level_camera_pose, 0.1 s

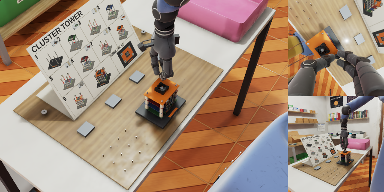R 62 942 853, 0 100 -2, -30 2 95, 4, tips 0 -14 177, 15 13 178, -15 13 178. Camera 1088, 0 78 62, 100 0 0
R516736463500600498470502595004t500500500i500500500m500500500

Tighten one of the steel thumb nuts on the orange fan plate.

R516737463501600498460502592004m500500501
